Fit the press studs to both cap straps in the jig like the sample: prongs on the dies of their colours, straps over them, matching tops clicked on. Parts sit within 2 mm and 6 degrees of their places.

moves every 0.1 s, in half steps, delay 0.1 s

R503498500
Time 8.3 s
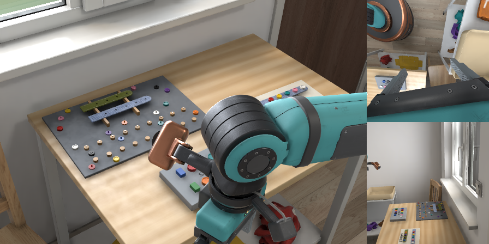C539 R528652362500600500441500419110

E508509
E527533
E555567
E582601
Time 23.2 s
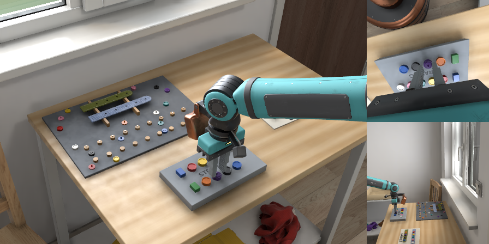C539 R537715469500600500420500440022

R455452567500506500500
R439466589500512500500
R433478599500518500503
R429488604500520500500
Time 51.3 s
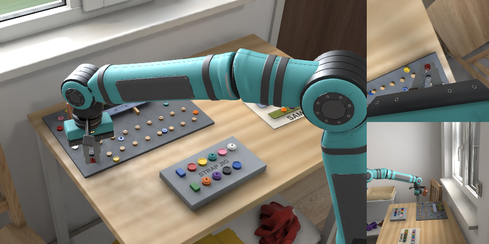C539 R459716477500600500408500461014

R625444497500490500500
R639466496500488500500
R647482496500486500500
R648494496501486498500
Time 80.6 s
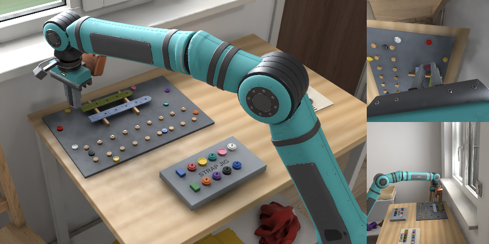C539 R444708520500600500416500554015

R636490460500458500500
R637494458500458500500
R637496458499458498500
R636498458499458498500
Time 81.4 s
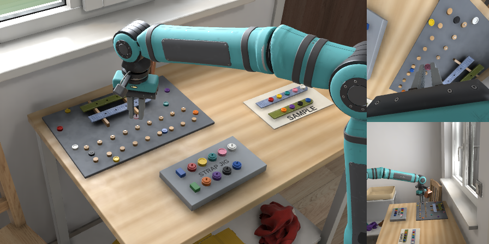C539 R489707507500600500400500507015

R635496460500458500500
R635498458500458498500
R636498458500458498500
R635502459500458498500
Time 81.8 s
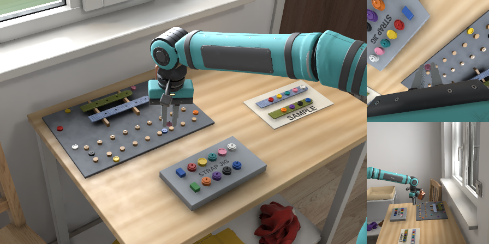C539 R511707500500600500401500483015

R633504460500458500500
R627510460500458500500
R613516465500458500500
R594522471501458498500
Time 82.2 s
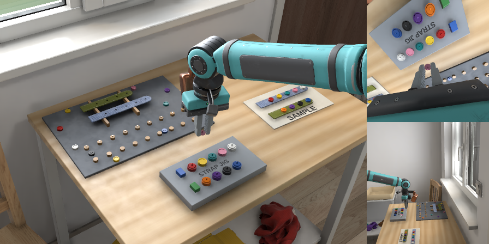C539 R532709494499600500409499460015

R569526478501460498500
R543526486500466500500
R523520493500478500500
R509510497500488500500
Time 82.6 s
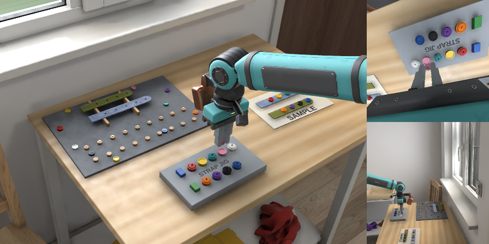C539 R541713491500600500418500443015

hold
hold
hold
R501504498
R500512500
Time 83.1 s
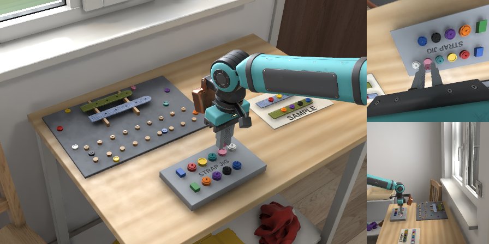C539 R542714491500600500420500440015

R500520500
R500524500
R501522498
R501516498
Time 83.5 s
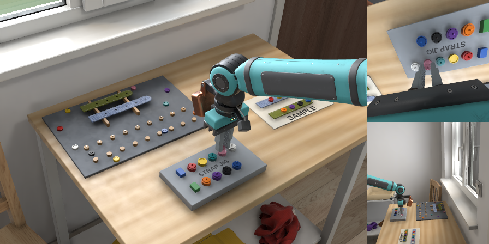C539 R542718491500600500420500440015

R501510498
hold
hold
hold
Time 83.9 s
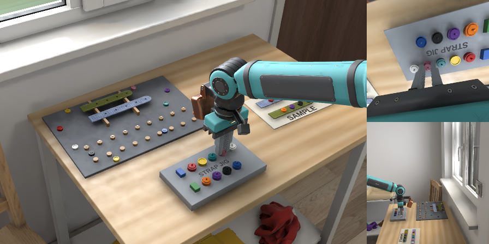C539 R542719491500600500420500440015

R501498498500500500510
R501498498500500500507
hold
hold
R503496500
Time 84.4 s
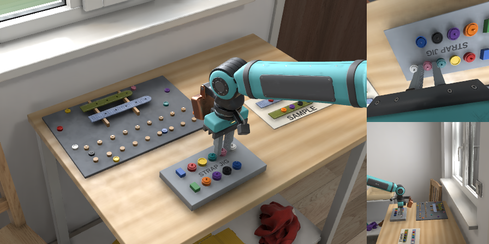C539 R542719491500600500420500440022

R503486500
R500474500
R490456503
R477446508
R447444518500492500500
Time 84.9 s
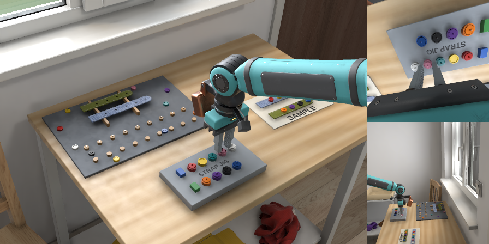C539 R541716491500600500420500440022

R418452529500484500500
R393466539500470500500
R380480544500462500525
R374490547500454500500
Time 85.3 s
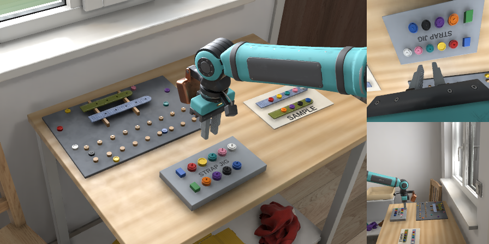C539 R527708496500600500427500432023

R373494546500452500500
R373496546500452503500
R374498546500452503500
R373498548499452503500
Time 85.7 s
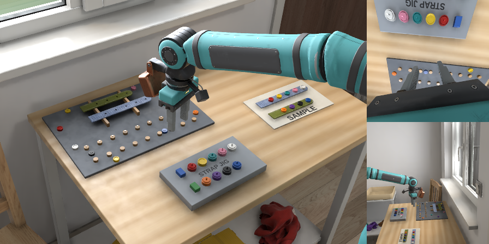C539 R506707504500600500448500415047

R373498547500452500500
R372498547500452500500
R374500547501454502500
R374498546501454502500
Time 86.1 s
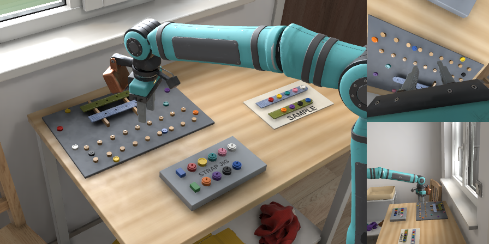C539 R484707512501600500473500404047

R373498547500452502500
R372498546500452502500
R374502547500452500500
R373506547500452500500
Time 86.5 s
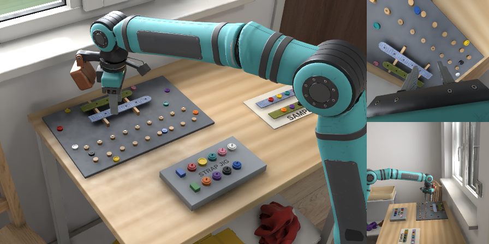C539 R463707520500600500501500400047

R376512547500452500500
R380522545500452502500
R393532541500452502500
R415542532499452502500
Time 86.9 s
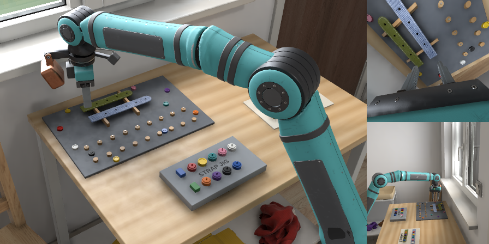C539 R442710528500600499528499404047

R440548522502454501500
R465542511502460501500
R484532505502470501500
R495518501499482502500
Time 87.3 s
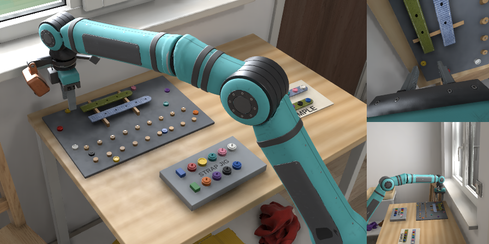C539 R432717532500600500552500415047

hold
hold
hold
hold
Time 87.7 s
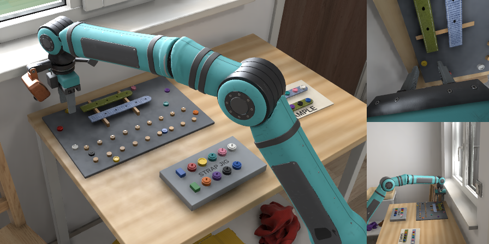C539 R431719532500600499557500418047

R503506499
R504514501
R504524501
R503526499
R503522499
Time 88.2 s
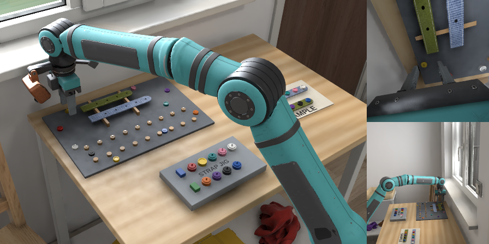C539 R432722532500600499556500417047

R501516498
hold
hold
hold
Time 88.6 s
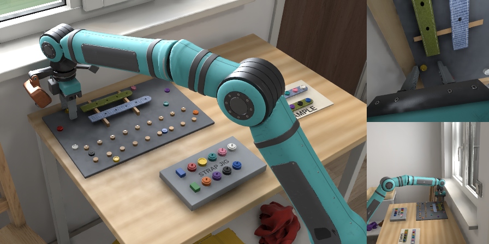C539 R432725532500600499556500417047

hold
R502498501500500500460
R502498501500500500460
R502498501500500500460
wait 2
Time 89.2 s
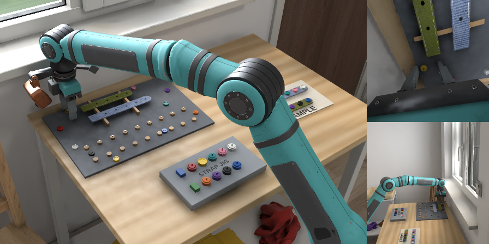C539 R432725532500600499556499417028

R503496499500500500472
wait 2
R501492498
R501482498
R504466498
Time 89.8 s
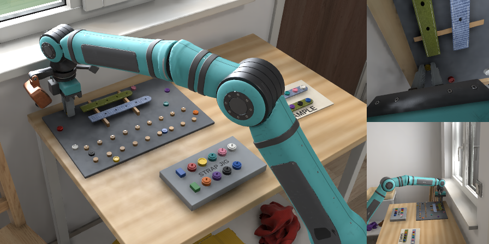C539 R432725532500600499556499417015

R507446497
R522432489502504501500
R543422476500510500500
R571428463500522500500
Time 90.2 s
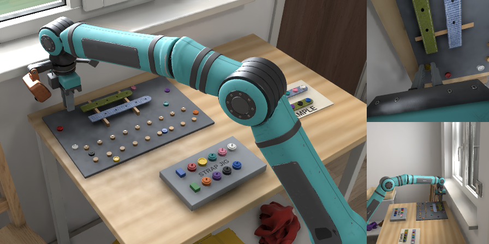C539 R433717531500600500556500417015

R591440452500534500500
R606462445500542500500
R612476440500546500500
R614488438500548500500
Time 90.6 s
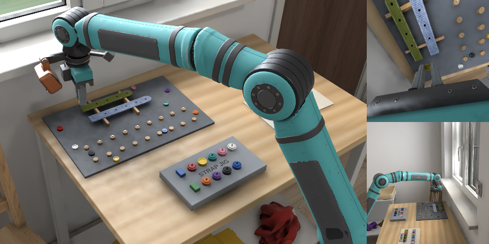C539 R448708523500600500539500408015

R615492439500548500500
R617496439500548500500
R617496438500548500500
R615498439500548500500
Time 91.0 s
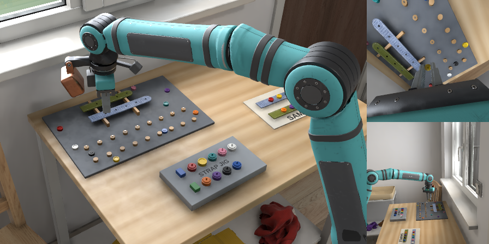C539 R467707513499600500512500401015

R616498440500548500500
R615498440498548498500
R615496438498548498500
R615496437500548498500
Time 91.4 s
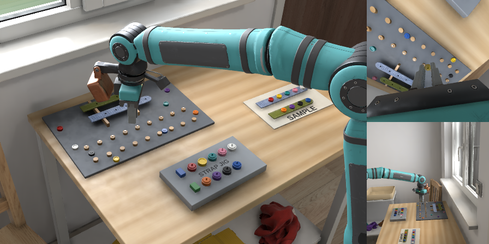C539 R486707503499600500484500401015

R616498438500548500500
R616500439500548500500
R614502439500548500500
R611504439500548500500
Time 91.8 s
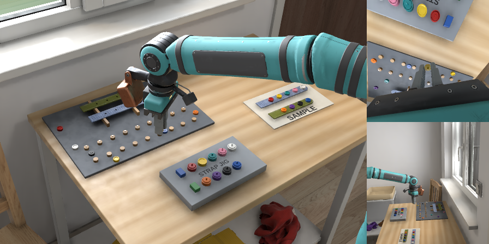C539 R505707493499600500457500410015

R607510442500546500500
R597516448500546500500
R580522458499548498500
R557526469499544498500
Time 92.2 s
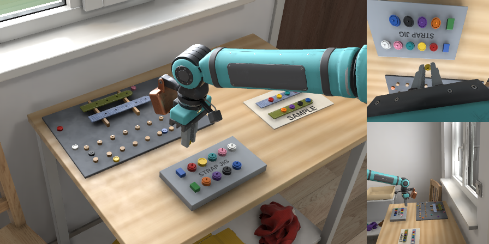C539 R522709484499600500434500425015

R535524481499536499500
R519520491500524500500
hold
hold
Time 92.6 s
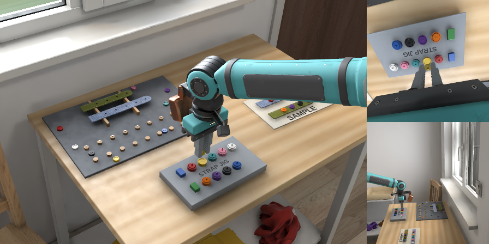C539 R528714481500600500421500439015

R501498498500502500500
hold
hold
R501504498
R501512498
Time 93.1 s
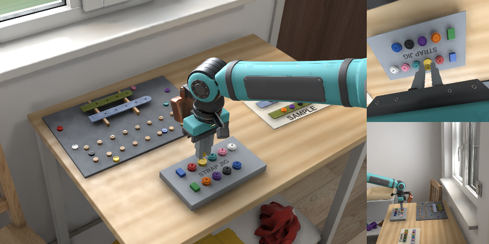C539 R528714481500600500420500440015

R501520498
R500524500
R502522501
R503516500
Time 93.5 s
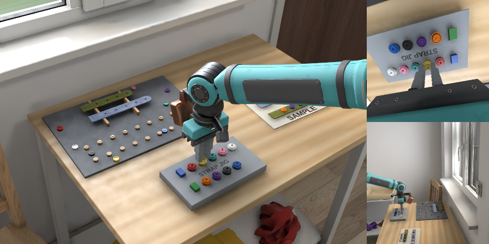C539 R528717481500600500420500440015

R503508500
R501502498
hold
hold
hold
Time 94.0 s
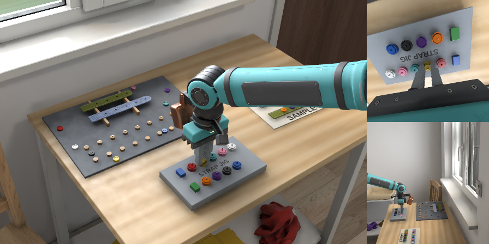C539 R528719481500600500420500440015

R501498498500500500510
R501498498500500500507
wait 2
R503494500
R503486500
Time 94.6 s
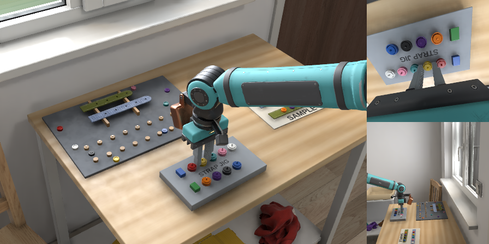C539 R528719480500600500420500440022

R500474500
R498460503
R487452510500496500500
R472450527500488500500
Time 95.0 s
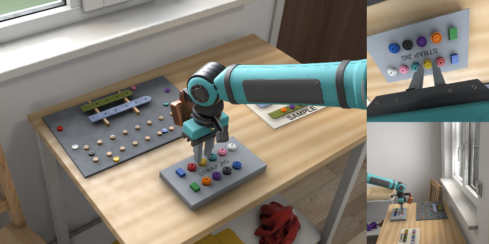C539 R528715481500600500420500440022

R455456544500478500500
R441466556500466500500
R433478561500458500516
R432486562500452500500
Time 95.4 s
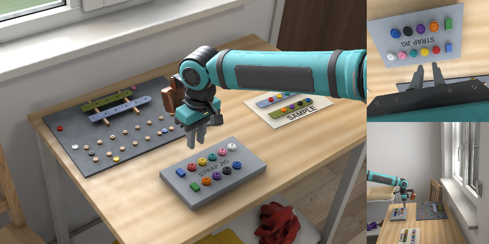C539 R520708488500600500429500430022

R432490565501452501500
R431494565501452502500
R432496566501452502500
R432498565500452500500
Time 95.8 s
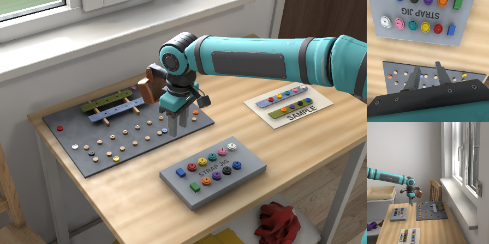C539 R509707499500600500451500413038

R432498565500452500500
R432498564500452500500
R432498564500452500500
R431500565501452502500
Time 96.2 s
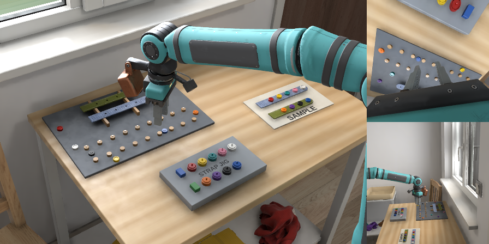C539 R498707509500600499473500404038

R429500565500452502500
R432502565500452502500
R432506564502452500500
R433510565502452500500
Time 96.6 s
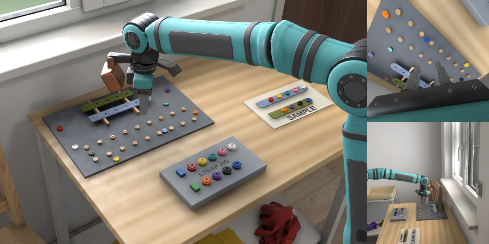C539 R485707521500600499505499400038

R435516563502452500500
R438522559500452500500
R448528550500454500500
R459532538500454500500
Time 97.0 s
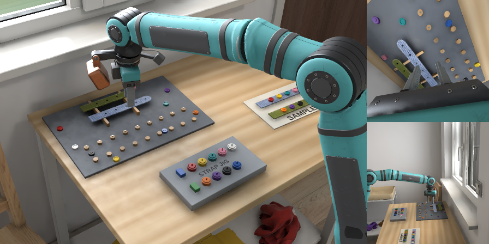C539 R474711531500600500532500405038

R474532524500456500500
R485526513500464500500
R495518504500474500500
hold
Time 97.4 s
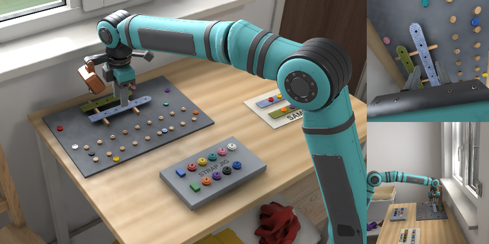C539 R469715536501600500552499415038

hold
hold
hold
R503506500
R503514500
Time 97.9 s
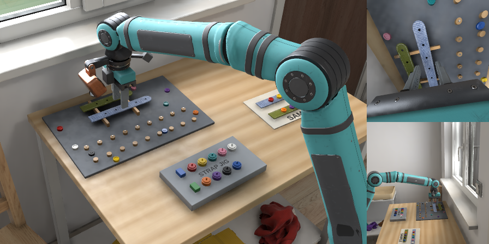C539 R469717536501600500557499418038

R504522501
R503524499
R503522499
R501518498
